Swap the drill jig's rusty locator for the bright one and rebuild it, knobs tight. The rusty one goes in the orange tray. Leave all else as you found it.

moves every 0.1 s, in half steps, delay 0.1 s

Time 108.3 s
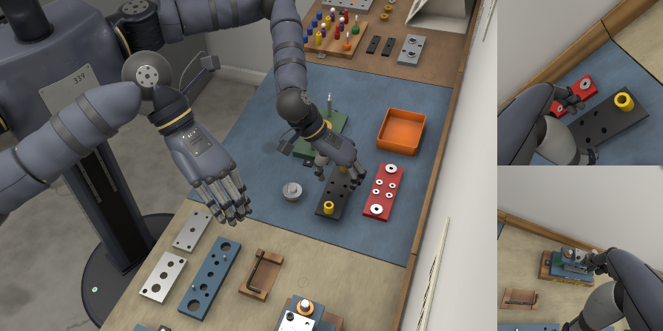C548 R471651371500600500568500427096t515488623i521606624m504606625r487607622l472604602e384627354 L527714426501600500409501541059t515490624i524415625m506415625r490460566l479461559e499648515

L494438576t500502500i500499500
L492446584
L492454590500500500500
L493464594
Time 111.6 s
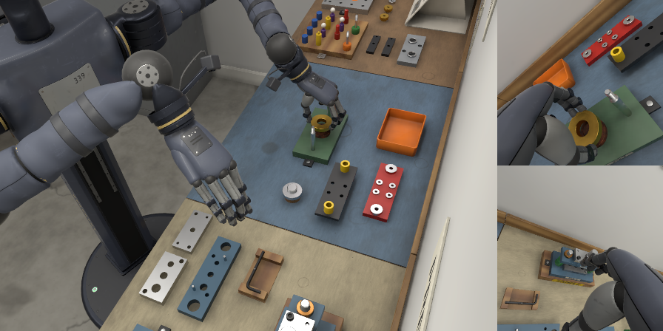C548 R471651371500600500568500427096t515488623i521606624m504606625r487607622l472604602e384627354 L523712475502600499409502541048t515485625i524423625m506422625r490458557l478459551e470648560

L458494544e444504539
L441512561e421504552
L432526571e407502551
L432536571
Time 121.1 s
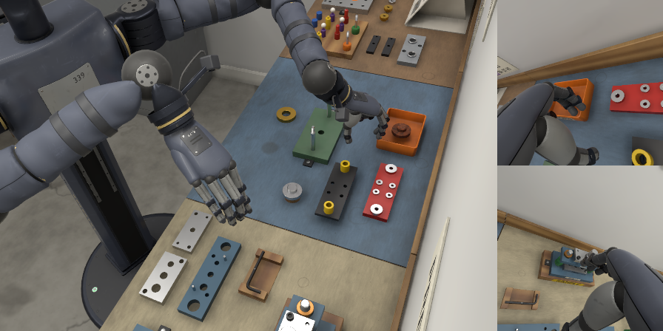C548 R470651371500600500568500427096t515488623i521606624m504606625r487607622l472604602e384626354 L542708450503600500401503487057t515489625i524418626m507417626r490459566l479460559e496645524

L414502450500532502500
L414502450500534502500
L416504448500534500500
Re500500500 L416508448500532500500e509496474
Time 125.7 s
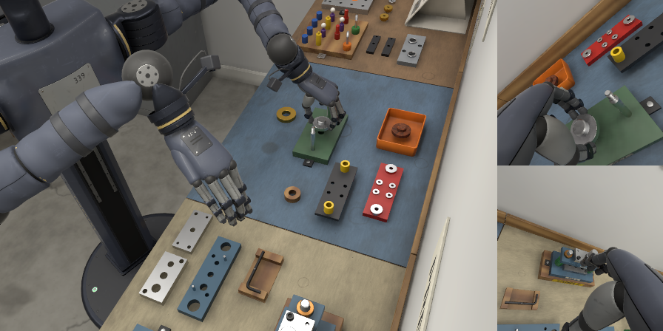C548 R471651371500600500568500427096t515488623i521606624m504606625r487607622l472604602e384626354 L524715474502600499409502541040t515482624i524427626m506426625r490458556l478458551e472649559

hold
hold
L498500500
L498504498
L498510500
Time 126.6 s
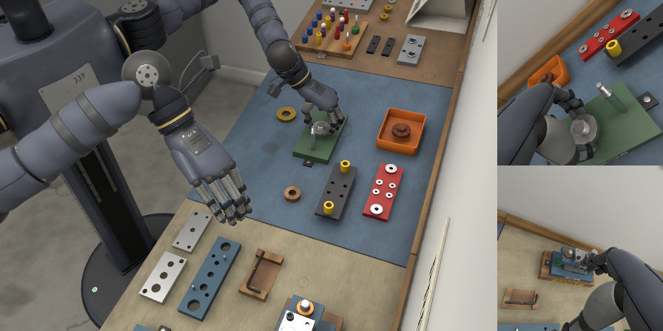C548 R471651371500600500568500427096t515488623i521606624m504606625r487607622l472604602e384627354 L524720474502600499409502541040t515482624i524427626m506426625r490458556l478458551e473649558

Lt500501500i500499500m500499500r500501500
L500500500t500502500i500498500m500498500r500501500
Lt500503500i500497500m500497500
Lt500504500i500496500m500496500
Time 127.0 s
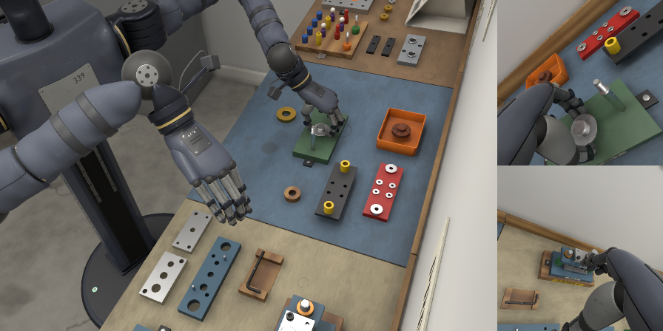C548 R470651371500600500568500427096t515488623i521606624m504606625r487607622l472604602e384626354 L524720474502600499409502541044t515484624i524425626m506424626r490458556l478458551e473648557

Lt500507500i499492500m500493500r500500503l501502502
Li499494500m500495500r500501504l500501503
L498500500r500501507l500502506
Ll500500504
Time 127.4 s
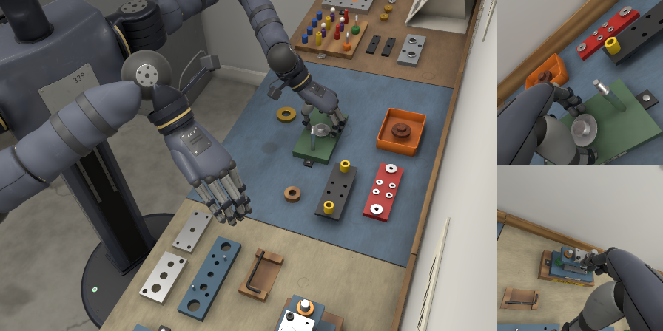C548 R470651371500600500568500427096t515488623i521606624m504606625r487607622l472604602e384627354 L524720474502600499409502541057t515490624i523418626m506418626r490459559l478460554e473648557

L498490502t500504500i500496500m500496500r500501504
L498474504t500503500r500500502l501500502
L485464513t500501500r500500502l500500502
L466462534
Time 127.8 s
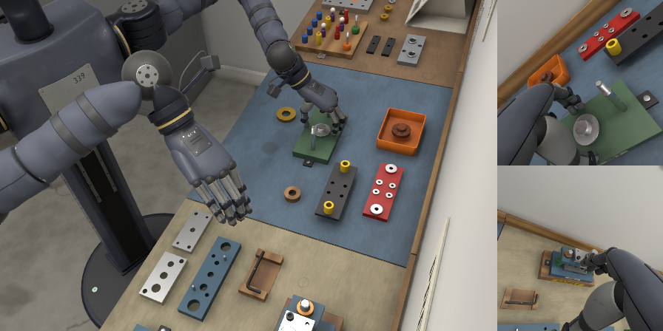C548 R471651371500600500568500427096t515488623i521606624m504606625r487607622l472604602e384627354 L523717475502600499409502541064t515494624i523414626m506414626r490460565l479460558e471649560

L449468554l500500501e425510550
L436482569e403512557
L432498573l501501501e393502555
L434514569e394496545
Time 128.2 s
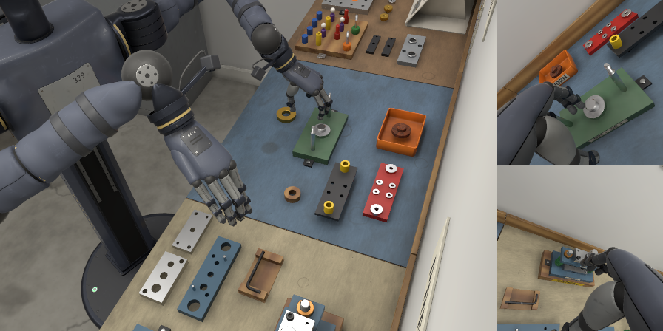C548 R470651371500600500568500427096t515488623i521606624m504606625r487607622l472604602e384627354 L511712488502600499409502541064t515493624i523414626m506414626r490460566l478460559e450650572

L447526555e414492530
L468532534e449496515
L485526515e478502507
L496512504
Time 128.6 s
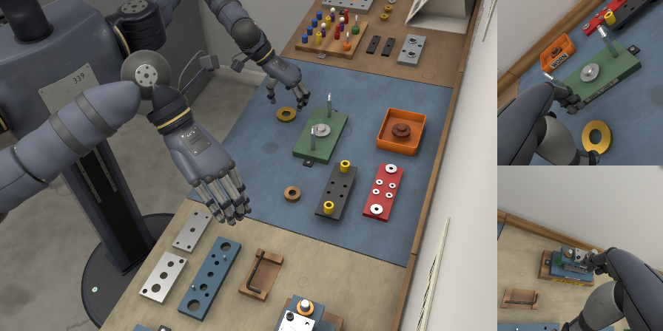C548 R470651371500600500568500427096t515488623i521606624m504606625r487607622l472604602e384626354 L501717498502600499409502541064t515493624i523414626m506414626r490460566l479461560e437650576

hold
hold
hold
L500518500
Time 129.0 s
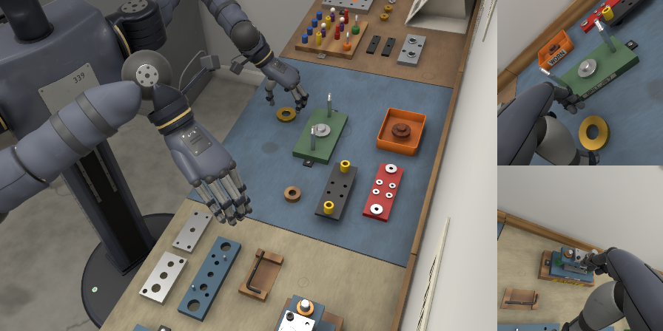C548 R470651371500600500568500427096t515488623i521606624m504606625r487607622l472604602e384626354 L501718498502600499409502541064t515493624i523414626m506414626r490460566l479461560e437650576

L500536500t500496500i500503500m500504500
L500536500t500495500i500504500m500505500
L500526500t500495500m500505500
L500514500t500495500i500504500m500505500
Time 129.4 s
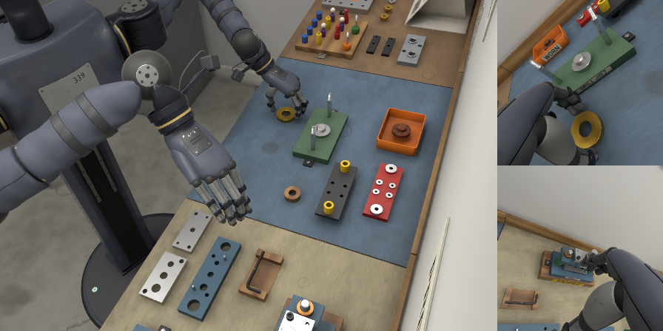C548 R471651371500600500568500427096t515488623i521606624m504606625r487607622l472604602e384626354 L501725498502600499409502541056t515489624i523417626m506418626r490460566l479461560e440651575

Lt500496500i500504500m500505500
Lt500496500i500504500m500506500
Lt500501500i500505500m500500499
Li500505500
Lt500495500i500502500m500504499
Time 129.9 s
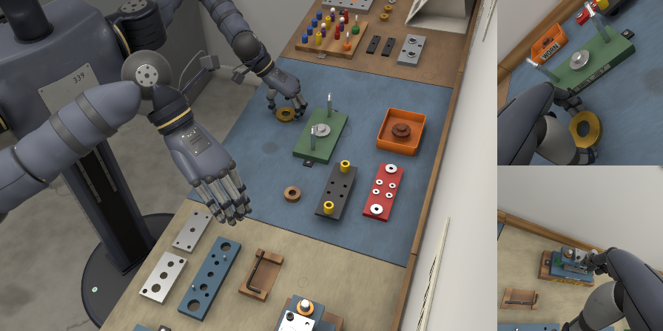C548 R470651371500600500568500427096t515488623i521606624m504606625r487607622l472604602e384626354 L501725498502600499409502541051t515487624i523421626m506421626r490460566l479461560e440652575

Lt501483498i500506499m500509499r500500498l500500498
Lt502472495i499511498m500514497r500500497
L500498500t503469493i499513497m499514496l501500497
L502486498t503469493i498514497m499516496r500500497
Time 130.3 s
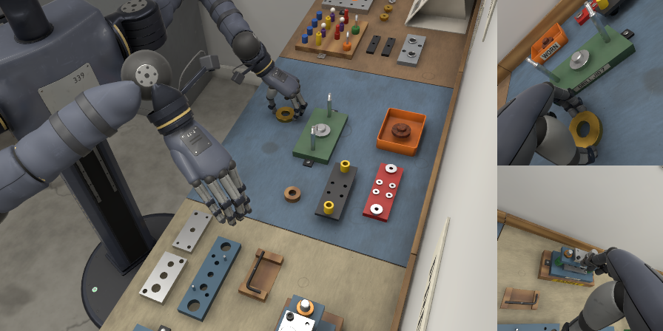C548 R470651371500600500568500427096t515488623i521606624m504606625r487607622l472604602e384626354 L501725498502600499409502541048t515486624i524423626m507423625r490460564l479461558e440651575

L504472494r500500497l501499497
L515462483t502470493
L528456469r500500497l500500498e534502492
L544458452l500500498
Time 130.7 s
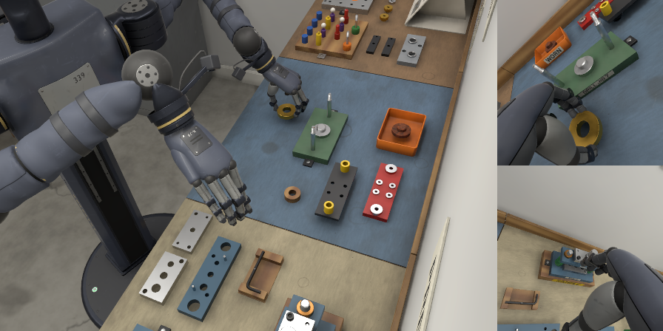C548 R470651371500600500568500427096t515488623i521606624m504606625r487607622l472604602e384626354 L503720497502600499409502541047t515486624i523423625m506423625r491460561l479460555e441650575

L555462441r499500497l500500498
L559470435
L559476435r500499498l500499498
L553486443
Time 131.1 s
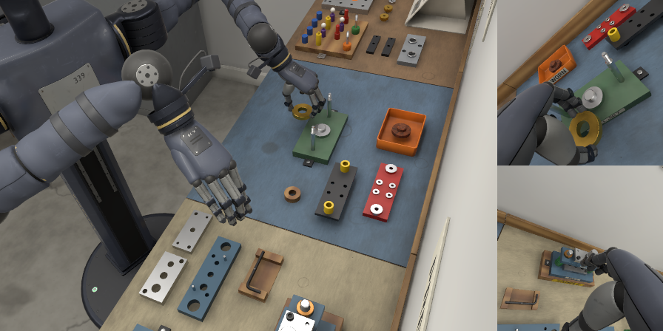C548 R471651371500600500568500427096t515488623i521606624m504606625r487607622l472604602e384626354 L516712483501600499409501541047t515486624i523423625m506423625r490460558l479460553e463650565

L542496454
L523510473t501470493r499499499l500499499
L510516491
L502510498
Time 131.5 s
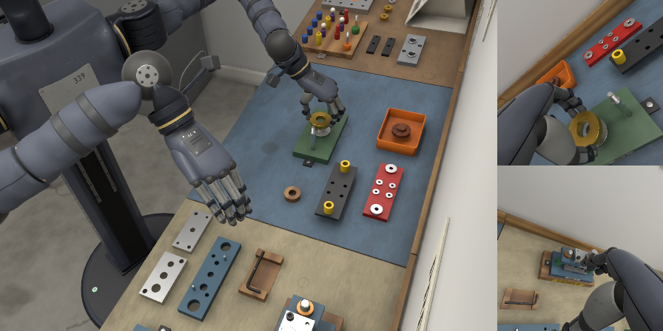C548 R471651371500600500568500427096t515488623i521606624m504606625r487607622l472604602e384626354 L524713474501600500409501541047t515486624i523423625m506423625r490459556l478459551e472649559

Lm500516495r500498499
hold
hold
L498502500
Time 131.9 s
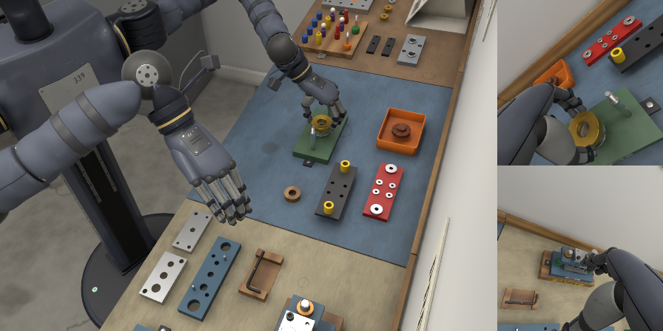C548 R471651371500600500568500427096t515488623i521606624m504606625r487607622l472604602e384626354 L524714474502600499409502541047t515486624i523423625m506423625r490457555l478458551e472649559

L498506500
L498508500
L500512500
L500514500
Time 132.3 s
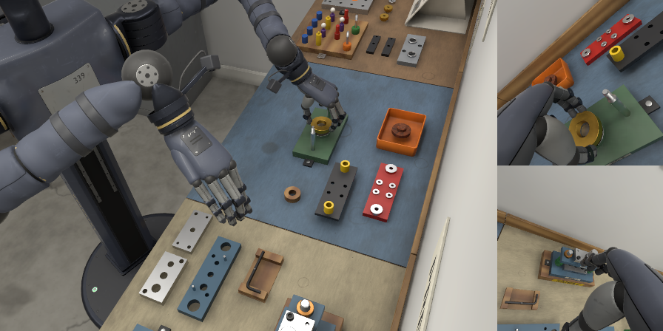C548 R471651371500600500568500427096t515488623i521606624m504606625r487607622l472604602e384626354 L524716474502600499409502541047t515486624i523423625m506423625r490457555l478458551e472648558

L498512500t501477496i499511499m500512497
L498508500t500492499i500504499m500504499
Lt500501500i500499500m500499500
L500500500t500502500i500498500m500498500
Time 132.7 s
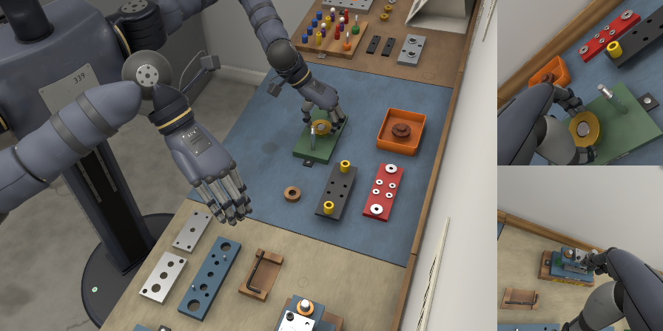C548 R471651371500600500568500427096t515488623i521606624m504606625r487607622l472604602e384626354 L524718474502600499409502541049t514487624i524423625m506422625r490457555l478458551e473648558

Lt500503500i500497500m500497500
Lt500503500i500496500m500496500
Lt500507500i500492500m500492500r500502504l500501504
Lt501505500i500494500m500494500r500501503l500501503
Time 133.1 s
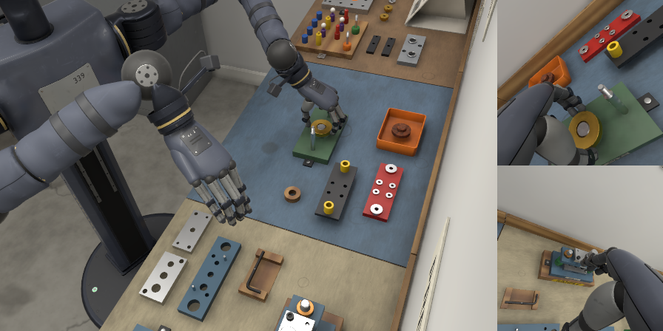C548 R470651371500600500568500427096t515488623i521606624m504606625r487607622l472604602e384626354 L524718474502600499409502541056t514490624i524419625m506418625r490457555l478458551e473648558

Lt501502500r500502507l501502506
Lr500501503l500500503
L500488500i500499500l500500503
L500470500r500500502l500500502
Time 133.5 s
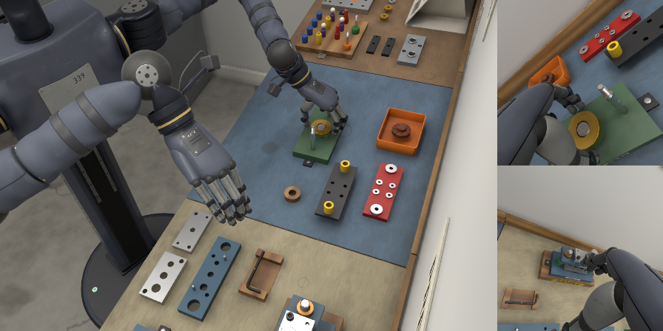C548 R470651371500600500568500427096t515488623i521606624m504606625r487607622l472604602e384627354 L524717474502600499409502541065t515493624i524414625m506413625r490459562l478460557e473648558

L500448492e494508504
L499430480
L502430460r500500502l501500501
L505440440r500500502
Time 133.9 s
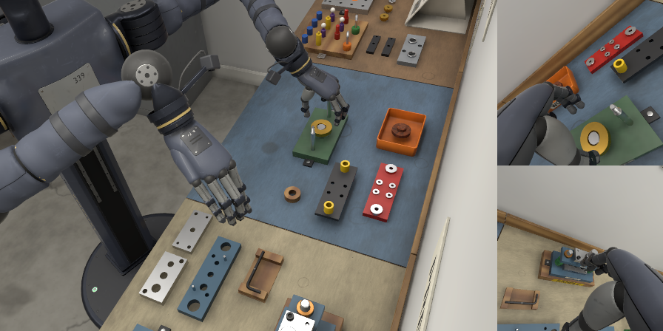C548 R470651371500600500568500427096t515488623i521606624m504606625r487607622l472604602e384627354 L524705471502600499409502541065t515493624i524413625m506413625r490459563l478460558e472649558

L506454422
L506468410r500501501l500501501
L507484406
L507500406500498500500
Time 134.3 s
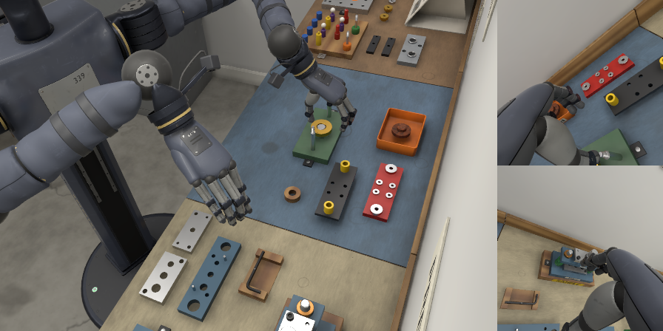C548 R471651371500600500568500427096t515488623i521606624m504606625r487607622l472604602e384627354 L526696451502600499409502541065t515493624i524413625m506413625r490460566l479461560e487645541

L507512406e551482408
L507524406e543484410
L504536416
L504546428
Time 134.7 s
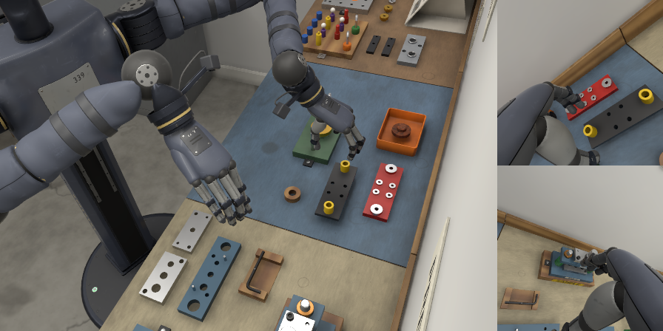C548 R470651371500600500568500427096t515488623i521606624m504606625r487607622l472604602e384627354 L527701431501600500409501540065t515493624i524413625m506413625r490460566l479461560e497642521

L503548448
L501544474
L500528492
L500510498
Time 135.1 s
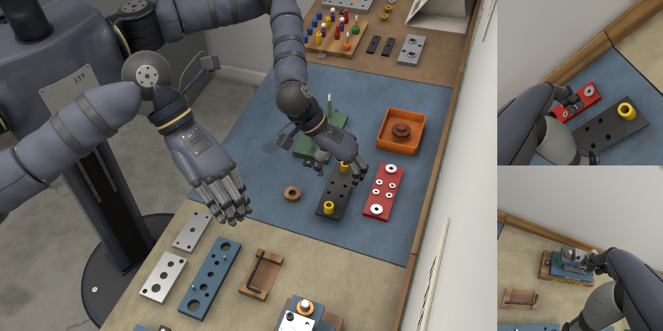C548 R471651371500600500568500427096t515488623i521606624m504606625r487607622l472604602e384627354 L528710423501600500409501540065t515493624i524413625m506413625r490460566l479461560e500644513

hold
hold
L500516502
L500532502
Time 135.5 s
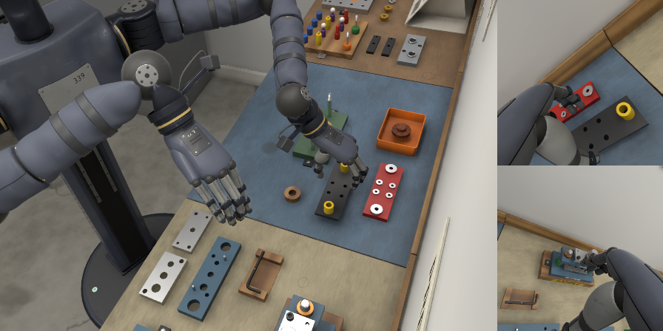C548 R470651371500600500568500427096t515488623i521606624m504606625r487607622l472604602e384627354 L528711423502600499409502540065t515493624i524413625m506413625r490460566l479461560e500645513

L500538500
L500536500t500496500i500504500m501504500
L498530500t500495500i500505500m501505500e502502490
L498520500i500505500m500505500e500502496
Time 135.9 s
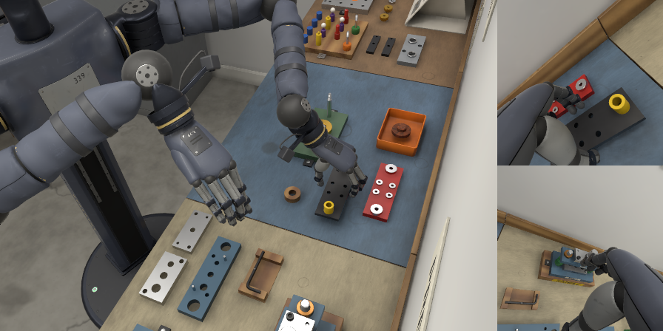C548 R471651371500600500568500427096t515488623i521606624m504606625r487607622l472604602e384627354 L528720423502600500409502540059t515491624i524416625m507416625r490460566l479461560e500647511

L500508498t500496500i500505500m500505500e500506500
L500504500t500496500i500505500m500505500e500504500
Lt500496500i500505500m500505500e500500500
Lt500492499i500503500m500503499
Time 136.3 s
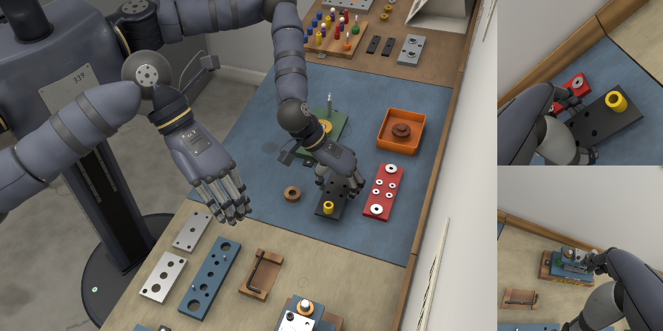C548 R470651371500600500568500427096t515488623i521606624m504606625r487607622l472604602e384626354 L528721423502600499409502540053t515489625i524420625m507421626r490460566l479461560e500648511

Lt501474495i499510498m499510497r500499498l501499498
Lt503459488i498518496m499518494r500500497
Lt504457487i498521496m499521494l501500497
Lt504456486i498524495m500523493r500500497l500500497
Lr500500497
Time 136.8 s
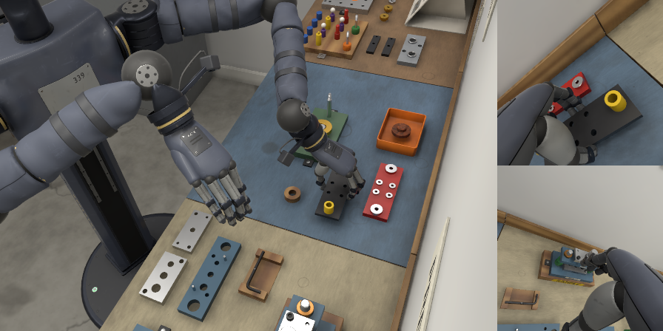C548 R470651371500600500568500427096t515488623i521606624m504606625r487607622l472604602e384626354 L528721423502600499409502540050t515485624i523421625m506421625r490460563l479460558e500648511

Lr500500497l500500498
Lt504456485r500500497l501499498
L500496500
L500480504r500499497l500499498
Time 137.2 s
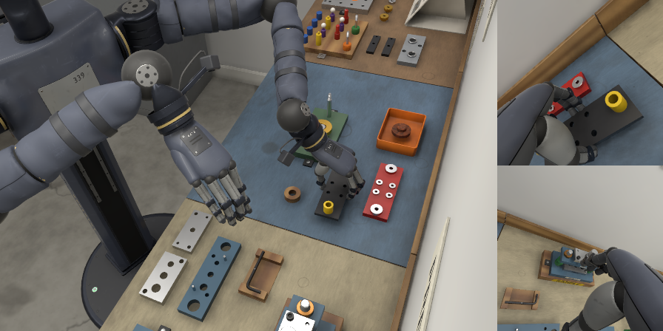C548 R470651371500600500568500427096t515488623i521606624m504606625r487607622l472604602e384626354 L528721423502600499409502540049t515486624i524421625m507421625r490460560l479460555e500648511

L499458512
L496434532
L493420556r499499499l500499498
L490424576
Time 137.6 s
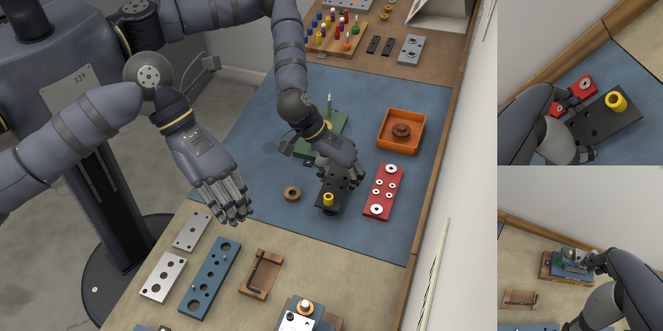C548 R471651371500600500568500427096t515488623i521606624m504606625r487607622l472604602e384626354 L528712428502600500409502540049t515486624i524421625m507421625r491459557l479459552e498645520

L492438586
L491450592r500498499
L491456594500502500500
L491462596
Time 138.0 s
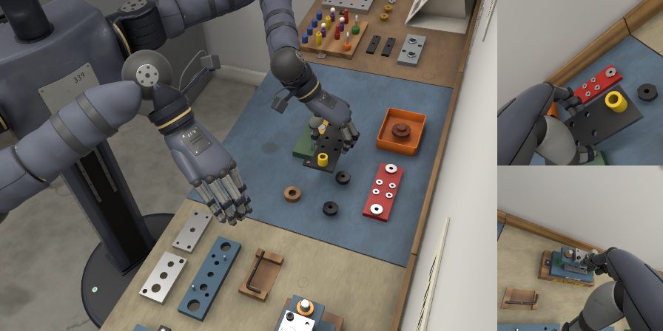C548 R471651371500600500568500427096t515488623i521606624m504606625r487607622l472604602e384626354 L526700448502600499409502541049t515486624i524421625m507421625r490458556l478458551e488645541

L491470596
L491482592
L492494582e435522561
L493510556e454522540
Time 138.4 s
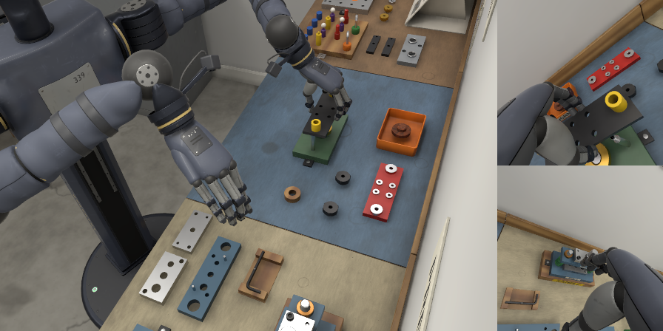C548 R471651371500600500568500427096t515488623i521606624m504606625r487607622l472604602e384626354 L524695468502600499409502541049t515486624i524421625m507421625r490457556l478458551e473649558

L497518528
L498512510
hold
hold
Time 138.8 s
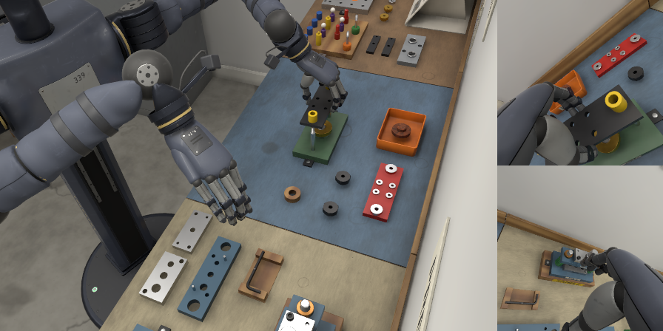C548 R471651371500600500568500427096t515488623i521606624m504606625r487607622l472604602e384626354 L524699474502600499409502541049t515486624i524421625m507421625r490457556l478458551e470650560

L498494500
Lt505456485
hold
L500500500502502500500
